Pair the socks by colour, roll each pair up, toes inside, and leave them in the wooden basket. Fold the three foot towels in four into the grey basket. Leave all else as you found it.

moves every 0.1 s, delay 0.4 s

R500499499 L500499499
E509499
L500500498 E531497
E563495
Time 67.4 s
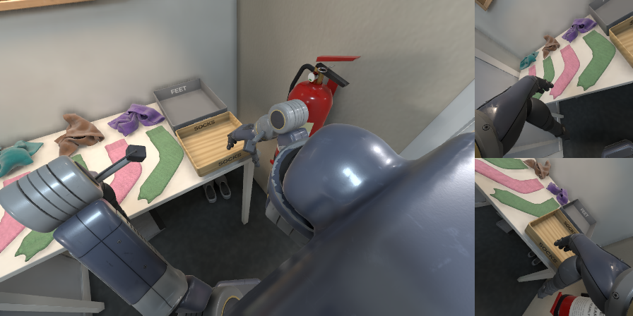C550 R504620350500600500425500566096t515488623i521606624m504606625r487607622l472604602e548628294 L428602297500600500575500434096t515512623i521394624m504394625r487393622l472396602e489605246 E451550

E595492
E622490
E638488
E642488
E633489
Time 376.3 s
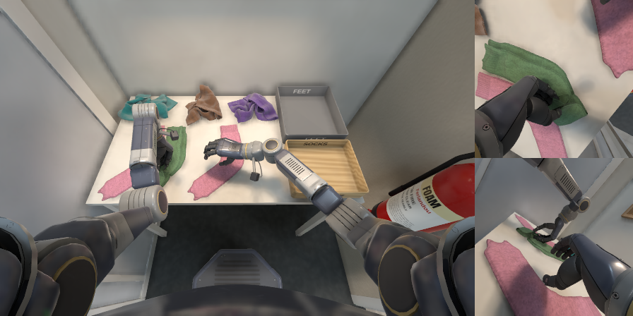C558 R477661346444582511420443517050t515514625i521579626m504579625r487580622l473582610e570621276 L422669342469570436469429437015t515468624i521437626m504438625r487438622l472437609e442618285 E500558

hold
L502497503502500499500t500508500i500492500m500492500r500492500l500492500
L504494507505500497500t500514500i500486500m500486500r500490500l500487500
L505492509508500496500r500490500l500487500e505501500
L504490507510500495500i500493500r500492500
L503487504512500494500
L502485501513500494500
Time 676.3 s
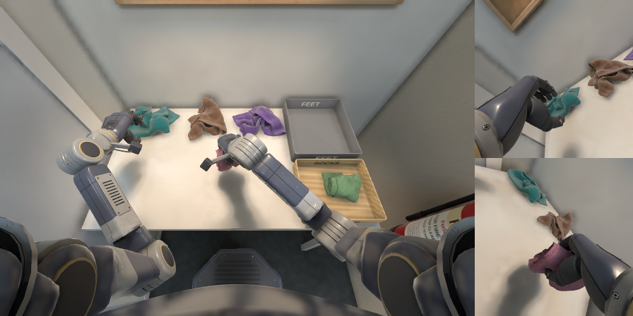C558 R490645338498600505459495591023t515527624i521566625m504565625r487561622l472562609e561626270 L415627353500591542500542409045t515483624i521424626m504423625r487423622l472421609e448631253 E500558

R505498497500501500500
R510497496500502500500
R515497494500503500500
R519497493499504500500
R521496492499504500500
R522495492499504500500e504504484
R523496492499504500500e503504484
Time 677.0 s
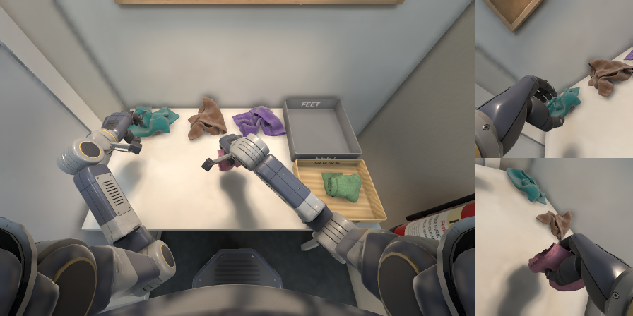C558 R491644337498600505460495592023t515527624i521566625m504565625r487561622l472562609e562626269 L415627353500591542500542409045t515483624i521424626m504423625r487423622l472421609e448631252 E500558

R524496492499504499500
R523496492499504499500
R523496492499505500500
R523497492499505500500
R524497492499504499500
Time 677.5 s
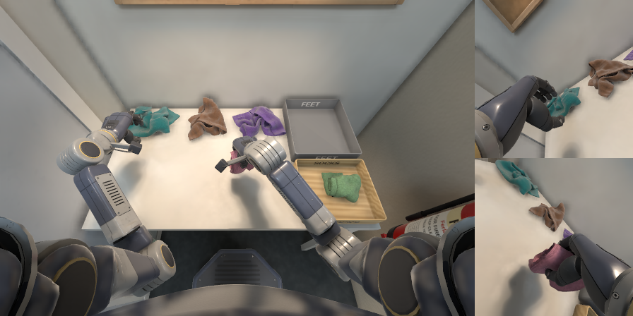C558 R503642334498600503468496595023t515527624i521566625m504565625r487561622l472562609e563629259 L415627353500591542500542409045t515483624i521424626m504423625r487423622l472421609e448631253 E500558

R524497493499504499500
R523498493499504500500
R523498493500505500500
R523498493500505499500
R524499493499504499500
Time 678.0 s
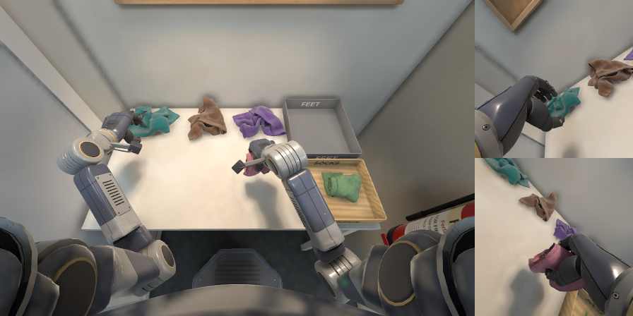C558 R516640330499600502476498597023t515527624i521566625m504565625r487561622l472562609e560631249 L415627353500591542500542409045t515483624i521424626m504423625r487423622l472421609e448631253 E500558

R524499493499504500500
R525499494499505500500
R526500494499506499500
R527500493499506500500t500501500
R529499493499507500500
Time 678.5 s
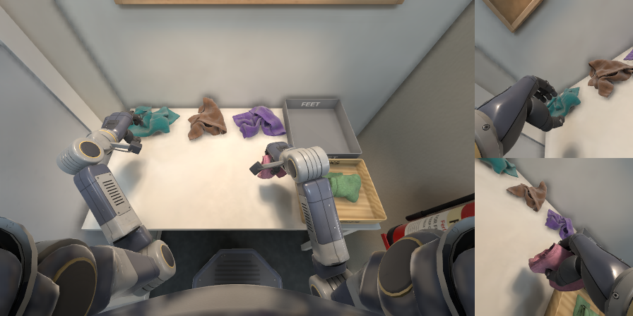C558 R528640327500600501483499599023t515527624i521566625m504565625r487561622l472562609e554632239 L415627353500591542500542409045t515483624i521424626m504423625r487423622l472421609e448631253 E500558

R530500493499507500500
R531500493499506500500
R532500493499506500500
R531500493499506499500
R530500493499506499500
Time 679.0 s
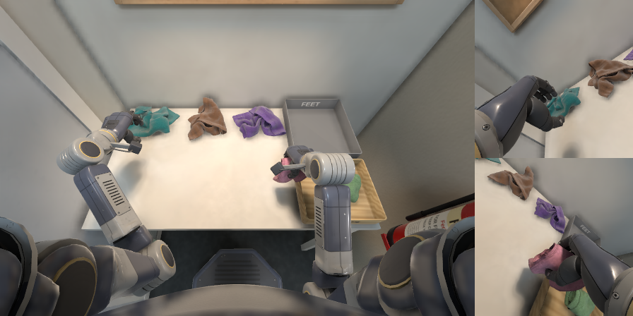C558 R542640324499600499493501600023t515527624i521566625m504565625r487561622l472562609e549631234 L415627353500591542500542409045t515483624i521424626m504423625r487423622l472421609e448631253 E500558

R529500494499507500500
R526500495500507500500
R524500495499506500500
R521501495499506500500
R518501496499506500500
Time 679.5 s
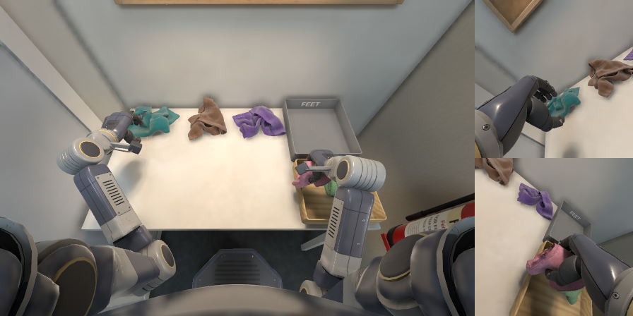C558 R561640320500600497507503600023t515527624i521566625m504565625r487561622l472562609e546631234 L415627353500591542500542409045t515483624i521424626m504423625r487423622l472421609e448631253 E500558

R514501497499506500500
R510501498500506499500
R505503498500505499500
R501507498
R500514499500501500500
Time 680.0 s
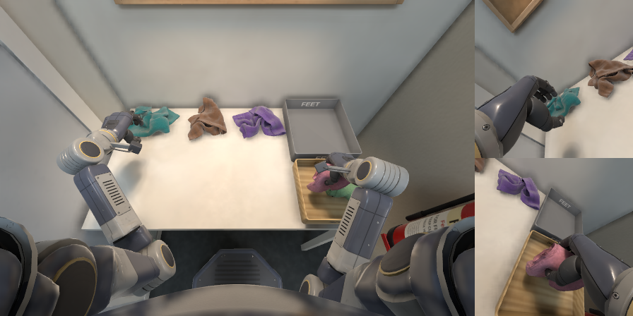C558 R573640318499600495519505598023t515527624i521566625m504565625r487561622l472562609e547631236 L415627353500591542500542409045t515483624i521424626m504423625r487423622l472421609e448631253 E500558

R500521500
R500525500
R500525500e485497494
R500521501e488497497
R501515501
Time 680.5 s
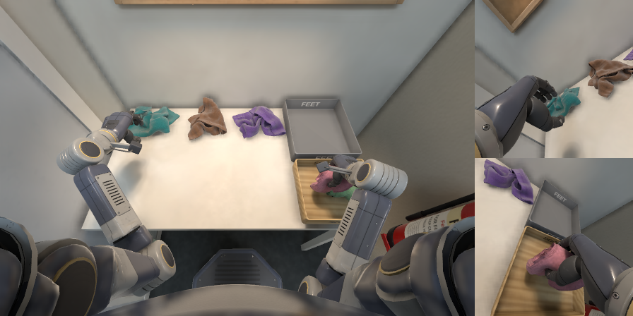C558 R576644317499600495526505596023t515527624i521566625m504564625r487561622l472562609e544631234 L415627353500591542500542409045t515483624i521424626m504423625r487423622l472421609e448631253 E500558

R501508499
hold
hold
hold
hold
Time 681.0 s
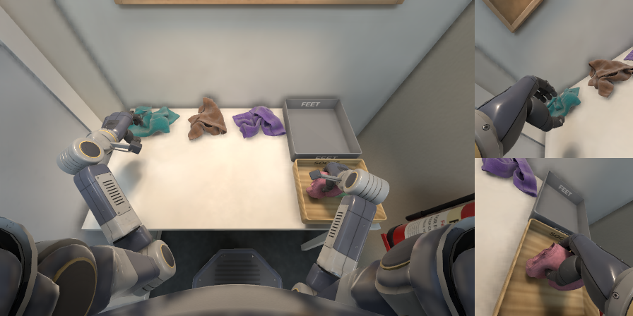C558 R576656318499600495526505596023t515527624i521566625m504564625r487561622l472562609e538629231 L415627353500591542500542409045t515483624i521424626m504423625r487423622l472421609e448631253 E500558

R500499500
R499499500
hold
hold
hold
hold
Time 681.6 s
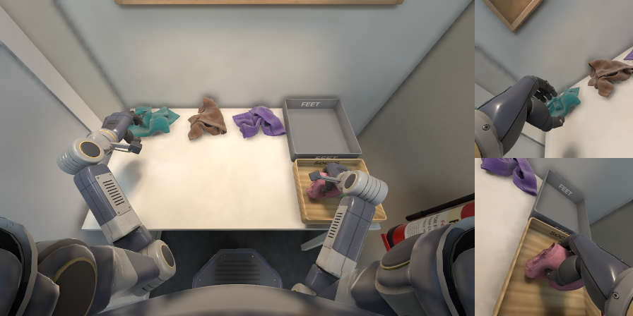C558 R576657318499600495526505596023t515527624i521566625m504564625r487561622l472562609e538629231 L415627353500591542500542409045t515483624i521424626m504423625r487423622l472421609e448631253 E500558

R500501499
R500503498
R500506497
R500507497
R500507497
R499507496
R499506494
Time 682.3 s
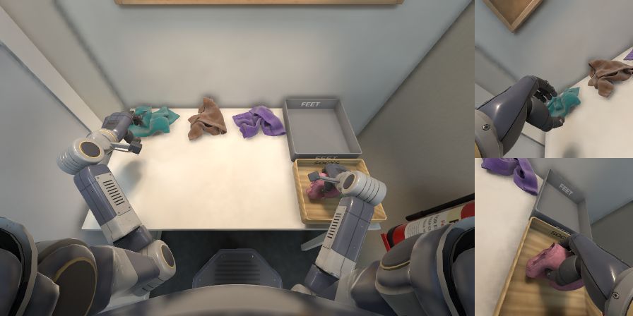C558 R576658318499600495526505596023t515527624i521566625m504564625r487560622l472562609e537629230 L415627353500591542500542409045t515483624i521424626m504423625r487423622l472421609e448631253 E500558

R499506493
R498505492
R498505491
R498505492
R498506492
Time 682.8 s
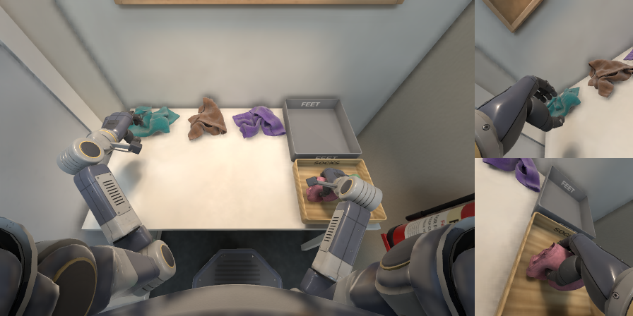C558 R575662316499600495526505596023t515527624i521566625m504564625r487561622l472562609e534628228 L415627353500591542500542409045t515483624i521424626m504423625r487423622l472421609e448631253 E500558

R498506493
R499506494
R499507494
R499506495
R499505496
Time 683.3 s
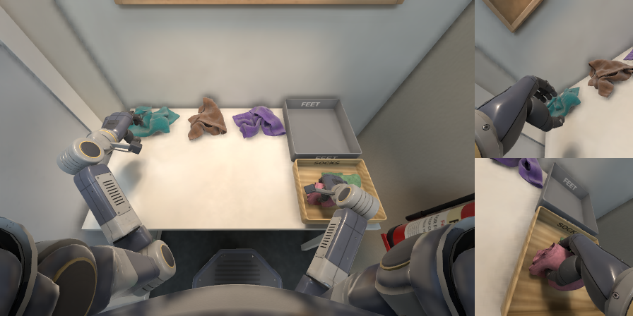C558 R574665312499600495526505596023t515527624i521566625m504564625r487561622l472562609e529626225 L415627353500591542500542409045t515483624i521424626m504423625r487423622l472421609e448631253 E500558

R500504497
hold
R500500498
hold
hold
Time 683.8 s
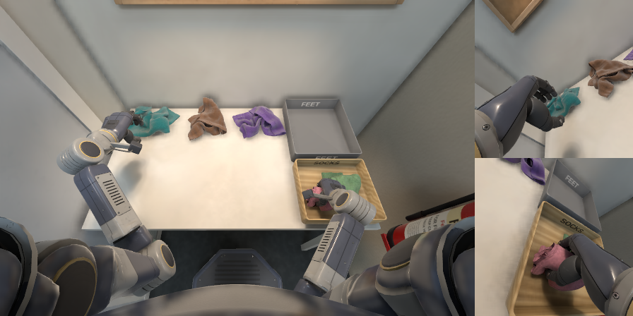C558 R573669310499600495526505596023t515527624i521566625m504564625r487560622l472562609e526624223 L415627353500591542500542409045t515483624i521424626m504423625r487423622l472421609e448631253 E500558

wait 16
Rt500500501i500502500m500501500r500501500l500501500
Rt500489502i500512502m500512502r500513502l499512501
Rt500475501i500525502m500522502r500524502l499527500
Rt500471499i500528500m500526501r501529500l499530497
Ri500519498m500518499r501525497l500520495
Rm500513498l502511495
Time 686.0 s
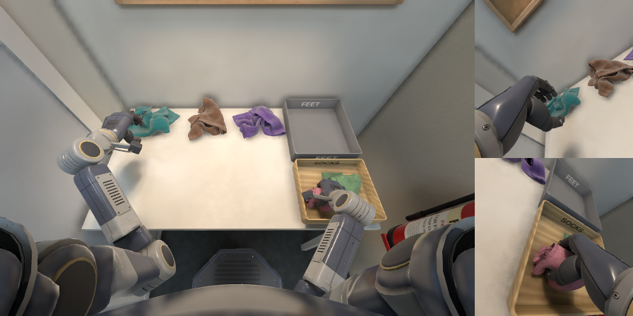C558 R573669310499600495526505596023t515527625i521566625m504565625r487561622l472562610e526624223 L415627353500591542500542409045t515483624i521424626m504423625r487423622l472421609e448631253 E500558

hold
Ri500501500
hold
hold
hold
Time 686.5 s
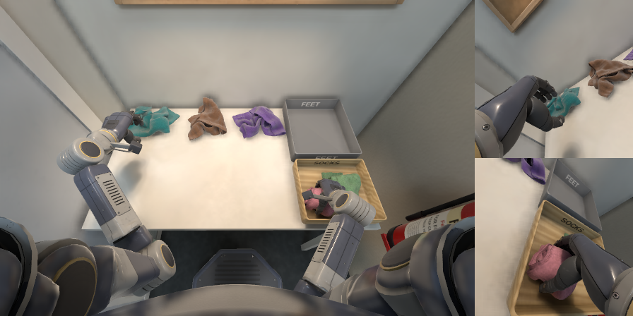C558 R573669310499600495526505596086t515496625i521598625m504596626r488598622l472595607e526624223 L415627353500591542500542409045t515483624i521424626m504423625r487423622l472421609e448631253 E500558

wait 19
R500496499
R500492498
R501488499
R501485499
R500482500
R500482499
R500481499
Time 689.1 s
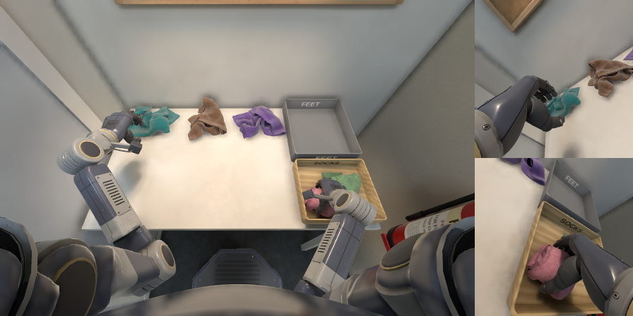C558 R573667309499600495526505596088t515495625i521598625m504598625r488599621l473595607e526624223 L415627353500591542500542409045t515483624i521424626m504423625r487423622l472421609e448631253 E500558

R500481500
R500481500500499501500
R500482500501498500500
R499482502502497500500
R498482503501497500500
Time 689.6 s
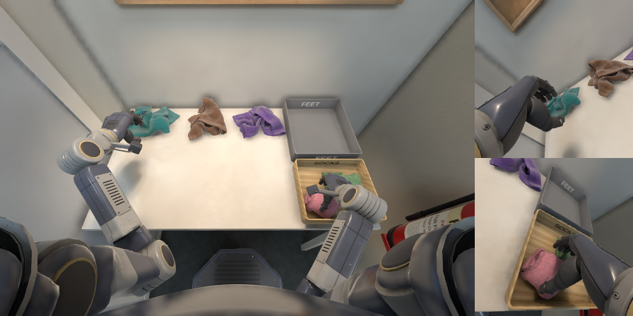C558 R573658309499600495526505596088t515495625i521598625m504598625r488599621l473595607e528625224 L415627353500591542500542409045t515483624i521424626m504423625r487423622l472421609e448631253 E500558

R498481504501498500500
R497482504502498500500
R497483505502497500500
R497485505501497499500
R497488503501498500500
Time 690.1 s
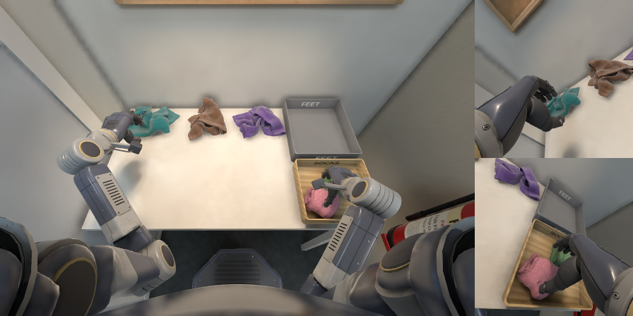C558 R573648311499600497522503597088t515495625i521598625m504598625r488599621l473595607e533628227 L415627353500591542500542409045t515483624i521424626m504423625r487423622l472421609e448631253 E500558

R498491502501499500500
hold
hold
R500500499
hold
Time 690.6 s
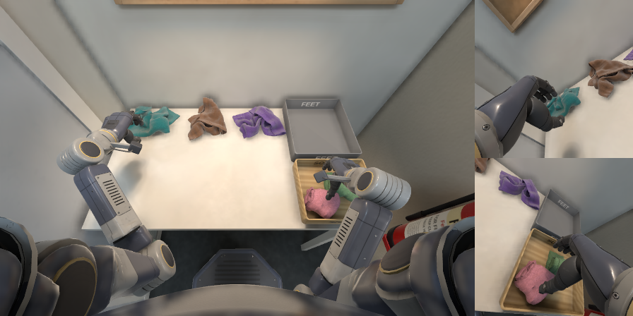C558 R571639313500600499518501598088t515495625i521598625m504598625r488599621l473595607e539630231 L415627353500591542500542409045t515483624i521424626m504423625r487423622l472421609e448631253 E500558

R500499500t500504500i500496500m500496500r500495500l499495502 L501500499t500502500i500497500m500497500r500497500l500497500
R496498505501499500500t500512500i500488500m500488500r500487500l499488503 L504500499500501500500
R492497510502498500500i500489500m500488500r500487500l499488502 L508501499499502500500t500502500
R488495516503498500500t500510500i500489500m500488500r500488500l500498500 L512502500499504500500
R484494522504498500500t500509500i500496500m500495500r500495500 L515503501499505500500
R481495525505498499500t500503500i500496500m500495500r500496500l500500499 L517504501499505500500
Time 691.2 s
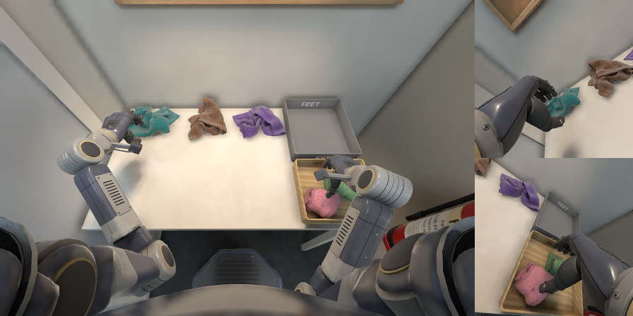C558 R571638314500600500518500598086t515496625i521597626m504598625r488597621l473594607e541630231 L415627353500591542500542409046t515484624i521423626m504422625r487422622l472420609e448631253 E500558

R479495526505497499500t500503500i500496500m500496500 L518505501498505500500
R478496526505497500500t500499500i500499500m500499500 L518505502498505500500
R478497526505497500500t500505500i500498500m500499500l500499500 L518504503499505500500
R478498526505497500500t500502500 L518504502499505500500
R478499525504497499500t500502500i500498500m500498500 L518505502499505500500
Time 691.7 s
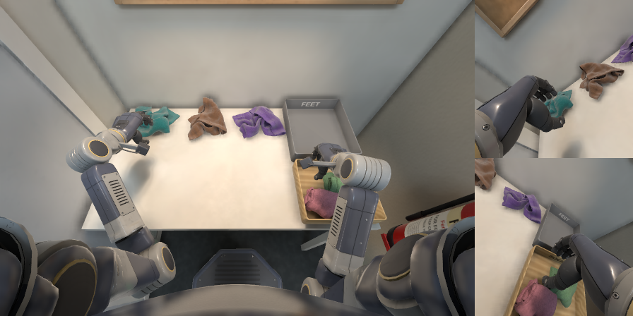C558 R562636326501600506513493599056t515511625i521583626m504582625r488581621l473583610e547631235 L423629354503592540493540409050t515486624i521421626m504420625r487420622l472418609e448631252 E500558

R478501525503496500500t500507499i500495499m500497499 L518505503499505500500
R478502525502496500500t500500499i500499500m501500500e521497524 L517505503499505500500
R477503525502496500500t500499500i500501500m500501500 L517505504499504500500
R478505525502496500500 L518505505499504500500
R476506525502496501500 L517505505499504501500
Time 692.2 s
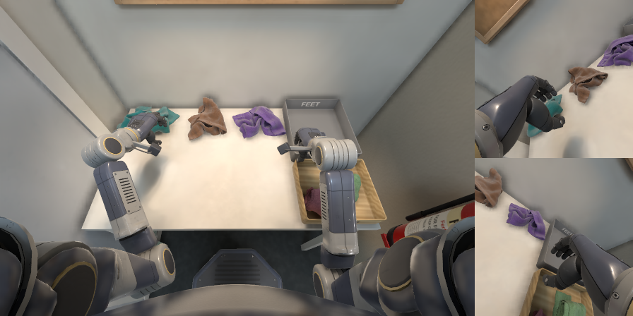C558 R550635341501599514507486599050t515514625i521579626m504579625r488580621l473582609e557632243 L433632355507593537484537409050t515486624i521421626m504420625r487420622l472418609e448631251 E500558

R477507524502496501500 L517506505500505501500
R477508524502496500500 L517506506500505500500
R477510523503496500500 L516505506499504500500
R478510522503496500500 L515505506499504500500
R480510519502497500500 L514505505500504500500
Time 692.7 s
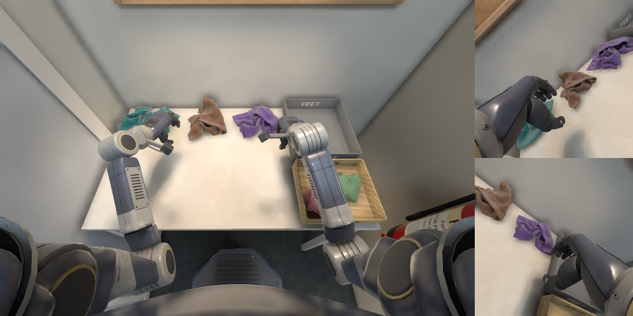C558 R537638356500599517500483599050t515514624i521579625m504580625r488580621l473582609e565629257 L442635358509594534476535410050t515486624i521421626m504420625r487420622l472418609e449631252 E500558

R483508515501498500500 L511503504500503500500
R488506510501498500500 L508502503
R494503505 L505501501
hold
hold
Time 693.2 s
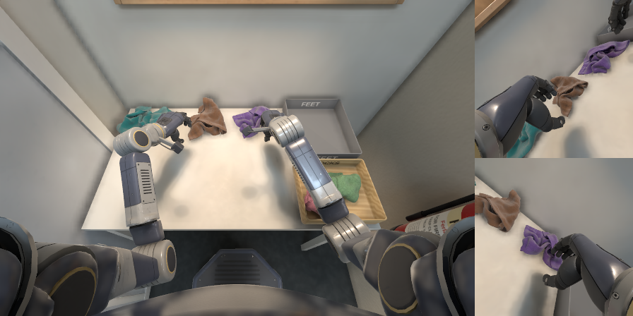C558 R525643368499598520493480598050t515515625i521579625m504580625r488580621l473582609e567625268 L451639362511594532469534411050t515486624i521421626m504420625r487420622l472418609e449631254 E500558

hold
hold
hold
R500499499 L499499499
L499499499
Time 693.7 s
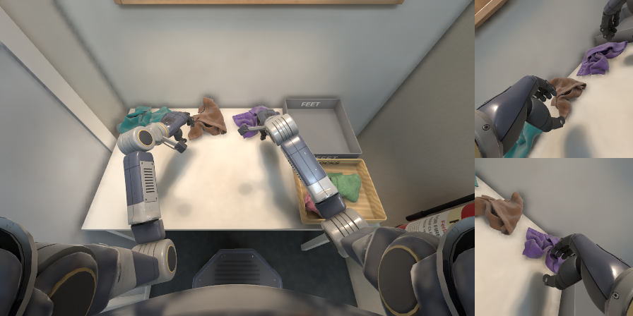C558 R522645370499598520492480598050t515515625i521579625m504580625r488580621l473582609e566624271 L452639363512594532468534412050t515486624i521421626m504420625r487420622l472418609e449631255 E500558

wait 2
R498501501t500505500i500495500m500495500r500495500l500496500
R496503504499500500500
R493504507498500500500t500505500i500495500m500495500r500495500l500496500
R491506508498500500500t500502500i500499500m500499500r499496500l500496500
R490507509498500500500t500506499i500497500m500499500
R490508510498500500500t500501500i500499500r500499500
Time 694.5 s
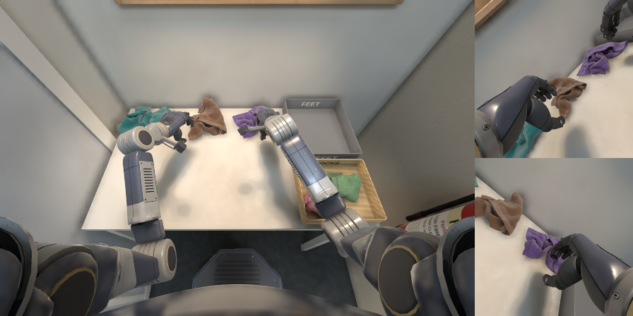C558 R522645371499598520492480598048t515515625i521578625m504578625r488579621l473581609e566624272 L452639363512594532468534411050t515486624i521421626m504420625r487420622l472418609e449631255 E500558

R491508510498500500500t500505499i500496499m500498499
R491509510497500500500t500499500i500499500m500499500 L500500499
R491509510497500500500i500501500
R491509510498500500500e496490516
R492510510498500500500i500501500
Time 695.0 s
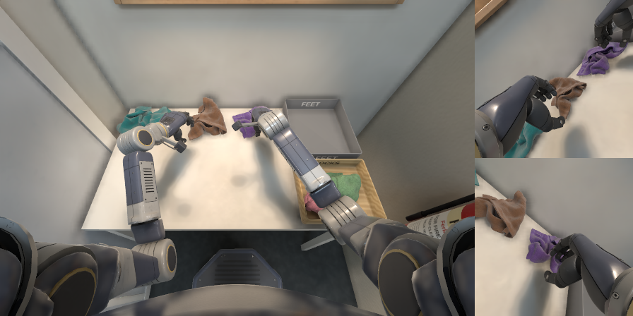C558 R517649376499599516492484598036t515522624i521572625m504574625r487573621l472575609e565621279 L452639363512594532468534411050t515486624i521421626m504420625r487420622l472418609e449631255 E500558

R493510510498500500500 L500499499
R492510509497500500500
R492510510497500500500
R493510511498500500500
R493511511498500500500
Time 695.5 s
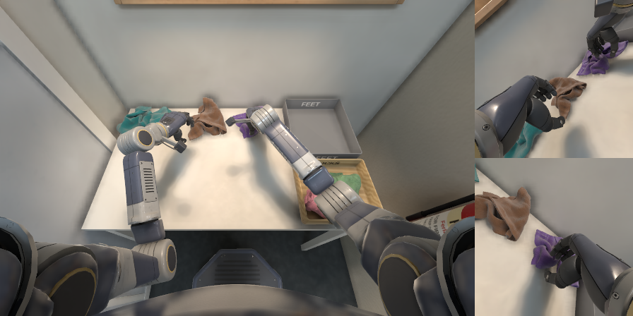C558 R513654381499599511492489599036t515522624i521573625m504573625r488573621l472575609e562616287 L452639363512594532468534411050t515486624i521421626m504420625r487420622l472418609e449631255 E500558

R494512509498500500500
R496512506498500500500
R499514502
R500514500
R500515499
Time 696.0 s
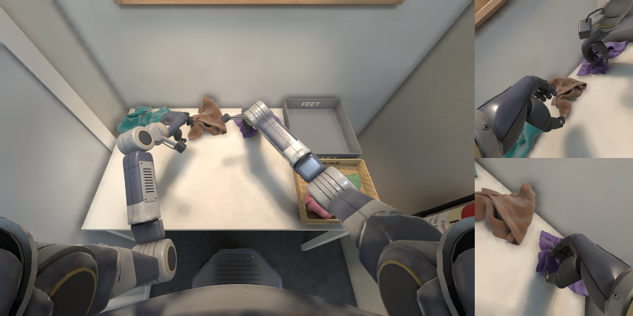C558 R508661388499600505492495599036t515522624i521573625m504573625r488573621l472575609e557611294 L452639363512594532468534411050t515486624i521421626m504420625r487420622l472418609e449631255 E500558

R500514499
R501512498
R501509498
hold
R501503498
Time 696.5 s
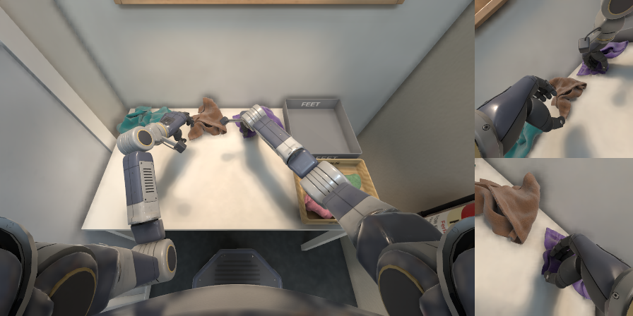C558 R507669390499600504491496600036t515522624i521573625m504573625r488573621l472575609e553609296 L452639363512594532468534412050t515486624i521421626m504420625r487420622l472418609e449631255 E500558

Rm500500501
hold
Rt500503500i500496500m500497501r500496500l500496500
Rt500504500m500496500
Ri500496500m500496500r500496500l500495500
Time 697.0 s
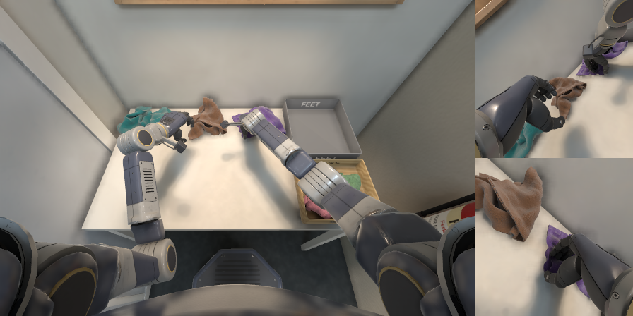C558 R507672390499600505491495600035t515522624i521572625m504572625r488573621l472575609e552609296 L452639363512594532468534412050t515486624i521421626m504420625r487420622l472418609e449631255 E500558

Rt500503500i500496500m500495500r500496500l500495500
Rt500503500i500496500r500496500l500495500
Rt500503500i500496500m500496500r500496500l500495500
Rt500504500i500496500m500496500r500496500l500494500
Ri500496500m500496500r500496500l500494500
Rt500504500i500495500m500496500r500496500l500494500
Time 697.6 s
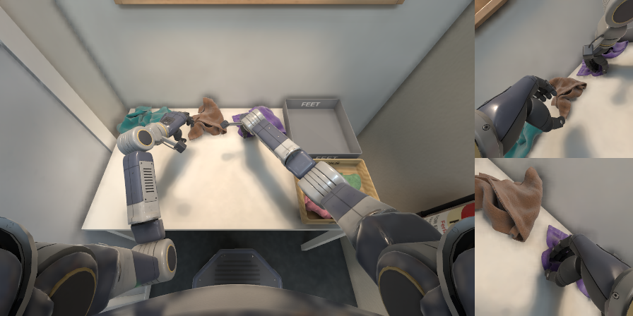C558 R507672390499600505491495600027t515526624i521568625m504568625r488568621l472569609e552609296 L452639363512594532468534411050t515486624i521421626m504420625r487420622l472418609e449631255 E500558

Rt500504500i500495500m500496500r500496500l500494500
Rt500504500i500495500m500496500r500495500l500494500
Rt500505500i500494500m500496500r500495500l501494500
Rt499505500i500494500m500496501r500495500l501494500
Rt500506500i500493500m500496501r500495500l501495500
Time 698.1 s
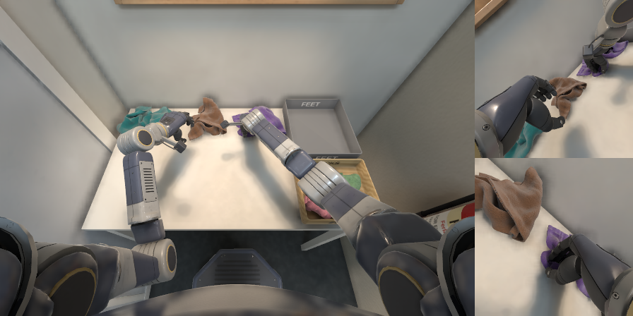C558 R507672390499600504491495600017t515530624i521562625m504563625r488562621l472560610e552609296 L452639363512594532468534412050t515486624i521421626m504420625r487420622l472418609e449631255 E500558

Rt500507499i500492499m500495500r500495500
Rt500507499i500491497m500499499r500494500
Rt501511497m500496498r500494500
Rt501518494i499490496m501495498
Rt502523492i498487495m501493498
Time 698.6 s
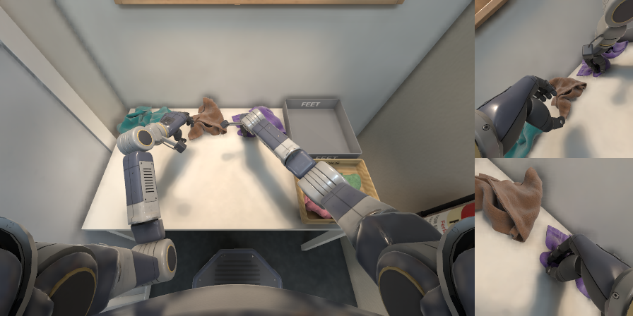C558 R507672390499600505491495600009t515533626i521555627m504559626r487555622l473550610e552609296 L452639363512594532468534412050t515486624i521421626m504420625r487420622l472418609e449631255 E500558

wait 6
R501502497
hold
hold
hold
hold
hold
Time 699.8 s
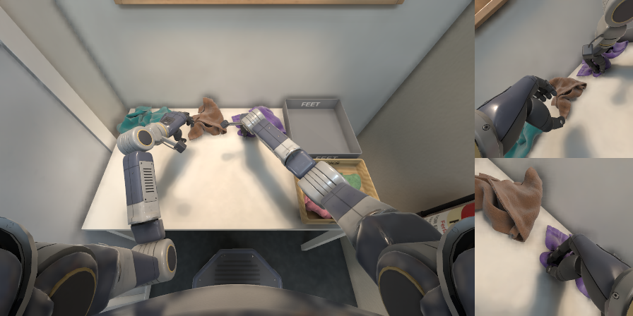C558 R507672390499600504491496600006t515534625i521553626m504557625r487550623l473549610e552609296 L452639363512594532468534412050t515486624i521421626m504420625r487420622l472418609e449631255 E500558

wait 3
R501499497
R501496496
R501492495
R500488495
R500487494
R501487493501500500500
R501487491502500500500
R501487491503500500500
R501488490504500500500
